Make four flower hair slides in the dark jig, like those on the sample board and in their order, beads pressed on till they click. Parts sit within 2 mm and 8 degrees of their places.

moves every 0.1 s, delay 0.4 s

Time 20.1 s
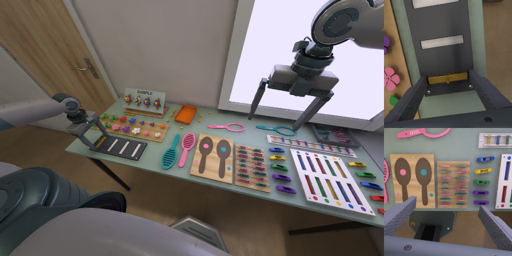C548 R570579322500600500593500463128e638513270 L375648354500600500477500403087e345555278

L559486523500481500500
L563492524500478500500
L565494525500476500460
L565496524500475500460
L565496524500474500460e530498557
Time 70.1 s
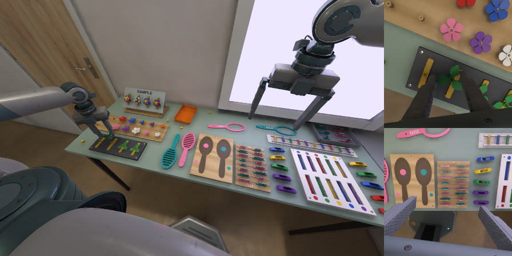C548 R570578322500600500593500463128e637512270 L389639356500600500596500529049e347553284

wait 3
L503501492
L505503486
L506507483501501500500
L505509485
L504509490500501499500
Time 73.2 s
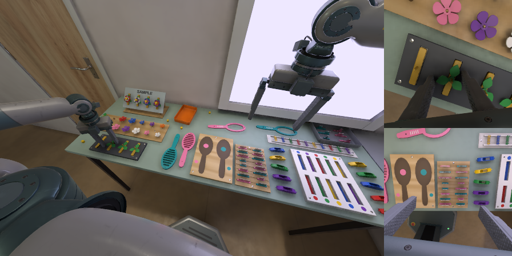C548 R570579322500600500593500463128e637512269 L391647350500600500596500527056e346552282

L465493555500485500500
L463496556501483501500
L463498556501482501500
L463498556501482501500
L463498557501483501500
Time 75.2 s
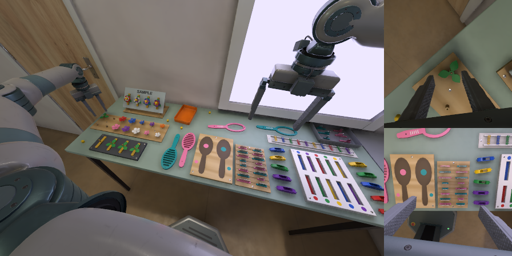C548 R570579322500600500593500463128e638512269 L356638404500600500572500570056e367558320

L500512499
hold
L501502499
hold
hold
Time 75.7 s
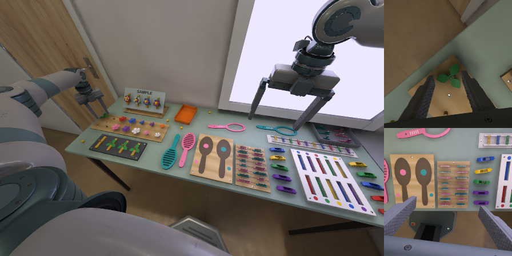C548 R570579322500600500593500463128e638512269 L356645405500600500570500571056e368561322

L500498499500500500491
hold
hold
hold
L501495498
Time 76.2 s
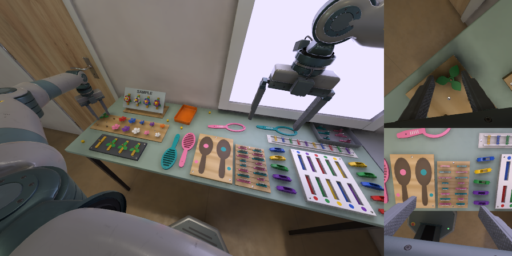C548 R570579322500600500593500463128e638512269 L356647405500600500570500571055e369562322

L501489498
L503484491500501500500
L508481478500504500500
L513483462500509500500
L518487450501514500500
L520491442500518500500
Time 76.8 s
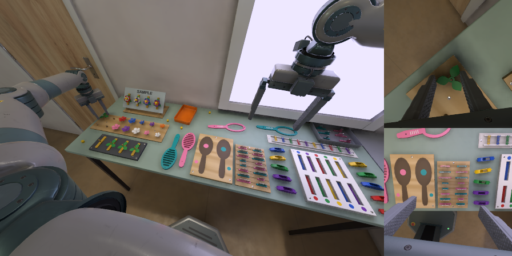C548 R570579322500600500593500463128e638512269 L356645405500600500570500571049e368561321

L522494438500521500500
L522495438499523499500
L522496438499523499500
L521496441499520499500
L519497447499517499500
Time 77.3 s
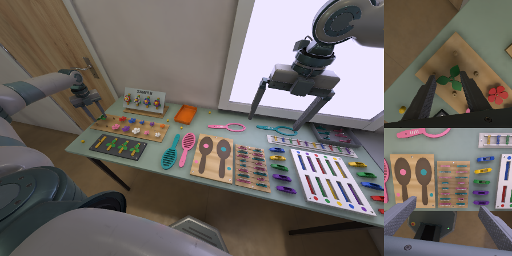C548 R570579322500600500593500463128e638512269 L361640389499600501581500559049e354556302

L516497457499512499500e489496470
L512498468499508499500e493499478
L508498479
hold
hold
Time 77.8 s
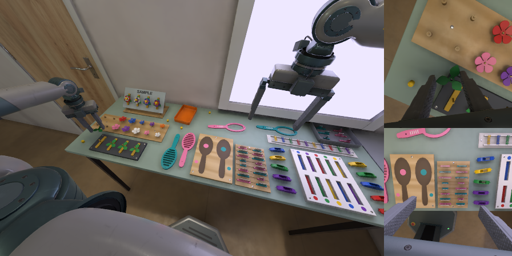C548 R570579322500600500593500463128e638512269 L369639365499600501594500534049e347552284

L501499498
hold
hold
hold
hold
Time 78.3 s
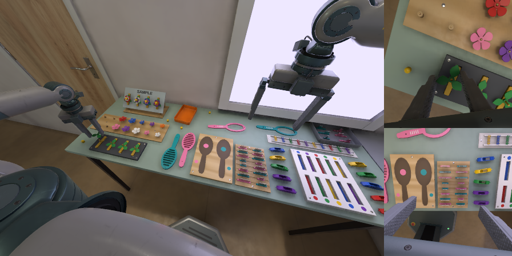C548 R570579322500600500593500463128e638512270 L372639359500600500596500529049e345552280

L502501492
L504503487
L505507484
L505509486
L503509491
L502508495
L501506498
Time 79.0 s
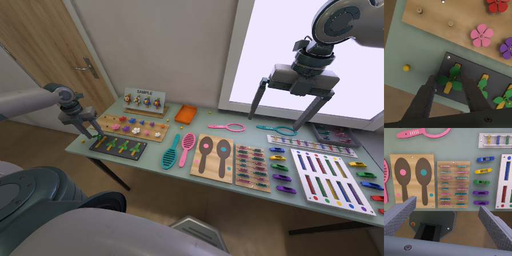C548 R570579322500600500593500463128e638512269 L372640356500600500596500529049e345552279

L501504499
L500502499
hold
hold
hold
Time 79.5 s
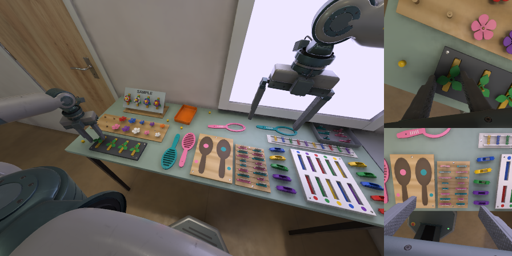C548 R570579322500600500593500463128e638512269 L373644354500600500596500529049e345551277

L500503499
L500506499
L501509499
L501508499
L501505499
L500502499501501500506
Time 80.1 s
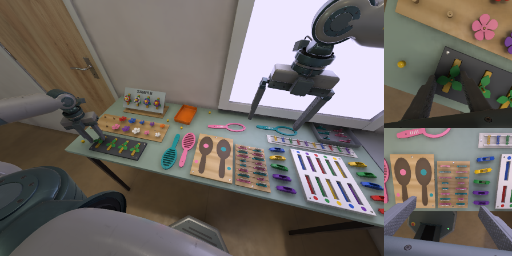C548 R570579322500600500593500463128e638512270 L373645354500600500596500529049e345551277

hold
L500498499
L501492499500500500500
L503485500
L511477507500502500500
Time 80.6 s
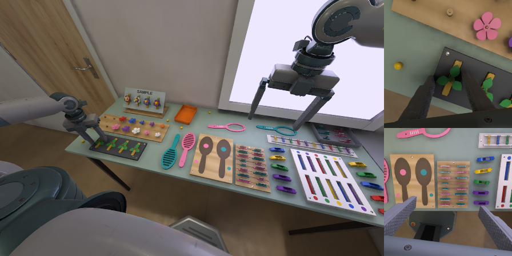C548 R570579322500600500593500463128e638512269 L373648354500600500596500528055e345552278

L521474515500504500500
L534478525500507500500
L544485532500510500500
L549492535500512500500
L550496536500512500497
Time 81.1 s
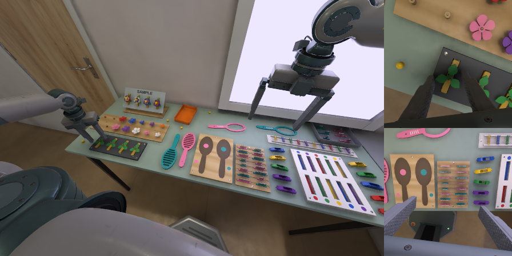C548 R570579322500600500593500463128e638512270 L375643355500600500596500527055e345551278

L545498533500511501500
L539498528500509500500
L530498521
L521498514501503500500
L512498508
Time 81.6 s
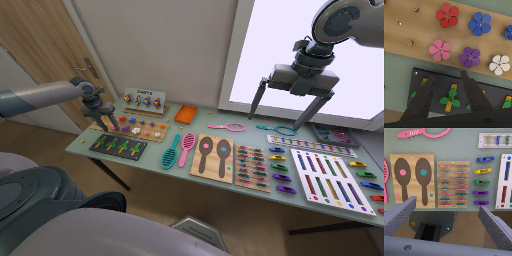C548 R570579322500600500593500463128e637512269 L394638370500600500599500511052e352555297

hold
hold
L501499499
hold
hold
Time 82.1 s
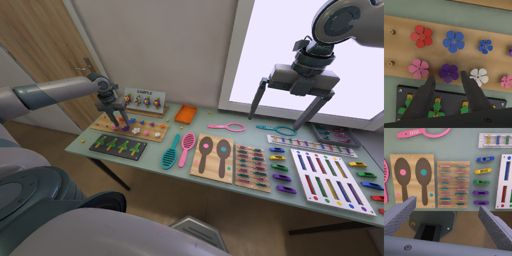C548 R570579322500600500593500463128e637512269 L403638376500600500600500506052e356557306

L500505499500499500500
L500511499
L500516499500498500500
L501517499
L501515500
L501511499
L500506499
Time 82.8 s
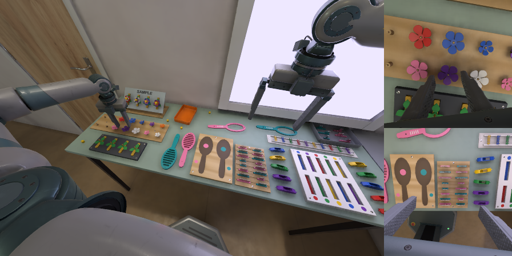C548 R570579322500600500593500463128e637512269 L403641376500600500600500507052e356557306

hold
hold
hold
L500499499500500500490
hold
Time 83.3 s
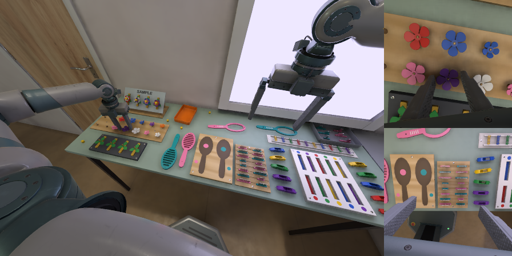C548 R570579322500600500593500463128e637512269 L403646376500600500600500508052e357558307

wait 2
L501495499
L501489499
L506484493
L514481483
L524483471
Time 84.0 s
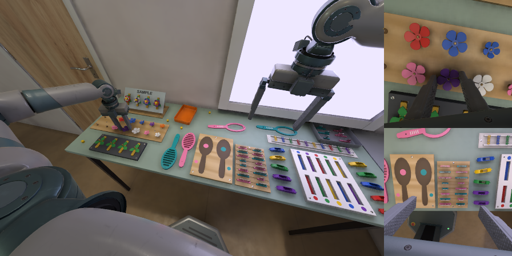C548 R570579322500600500593500463128e637512269 L403646377500600500600500508045e357558307

L532486461
L537491455
L539493452
L538495455
L534495460
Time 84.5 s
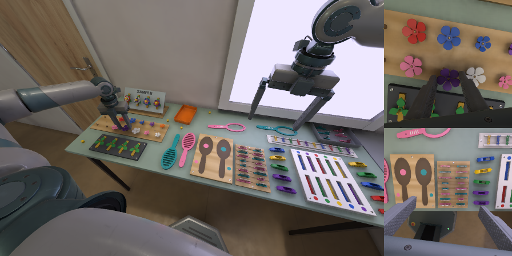C548 R570579322500600500593500463128e637512269 L408641371500600501600500508045e356557304

L528497467
L520497475
L513498483
hold
hold
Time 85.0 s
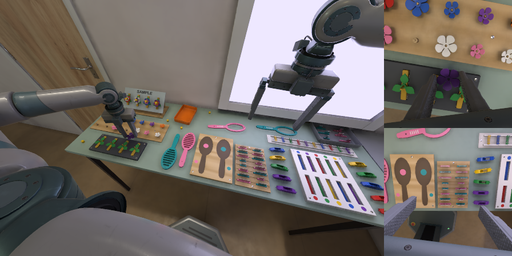C548 R570579322500600500593500463128e637512269 L423638353500600501600500508045e355557303

hold
hold
hold
hold
hold
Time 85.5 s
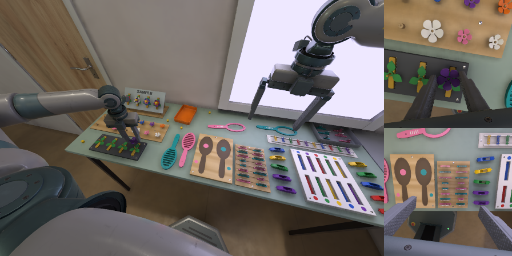C548 R570579322500600500593500463128e637512269 L427638348500600500600500508045e355557304

L501501491
L502503484
L502507480
L502509482
L502509488
L501508493
L501506497
L500505499
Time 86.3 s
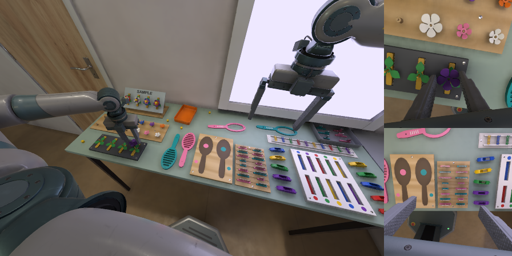C548 R570579322500600500593500463128e637512269 L427640344500600500600500508045e354557302

L500503499
hold
hold
hold
L501504499
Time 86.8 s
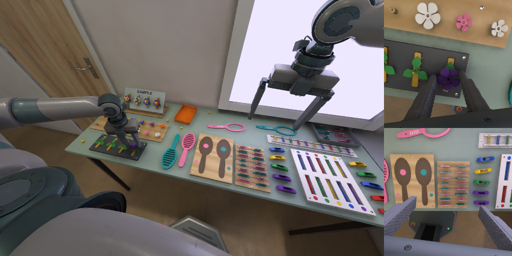C548 R570579322500600500593500463128e637512269 L427643342500600500600500508045e354558302

L501508499
L501508499
L500504499500500500506
hold
hold
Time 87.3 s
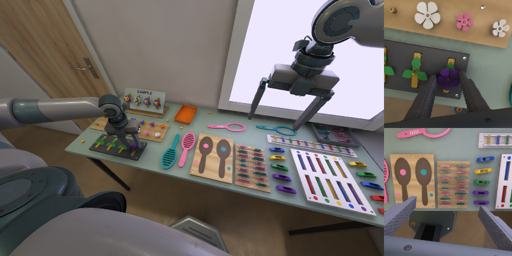C548 R570579322500600500593500463128e637512270 L427644342500600500600500508045e354558302

hold
L501497499
L501491499
L500484502
L494479516
L487479533
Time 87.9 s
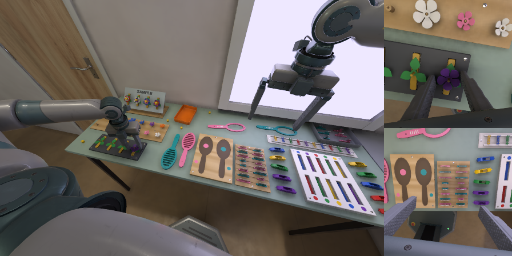C548 R570579322500600500593500463128e637512269 L427646342500600500600500508051e354558303

L481484549
L477491558
L476495562
L475498563
L474498564
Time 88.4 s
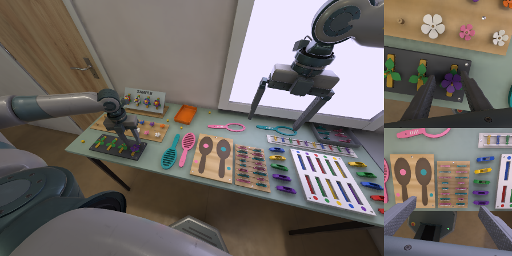C548 R570579322500600500593500463128e637512270 L424639351500600500600500508051e355557303

L475498563
L477499558
L480499551e519503526
L485499539
L489498528
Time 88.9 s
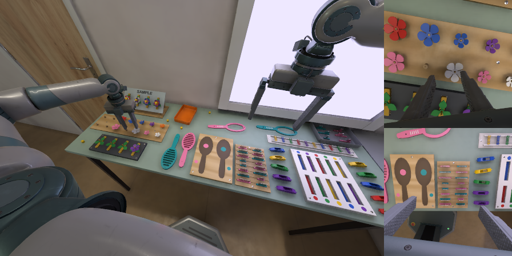C548 R570579322500600500593500463128e637512269 L414638377501600499600499508051e360560312

L494498515
hold
L499499501
hold
hold
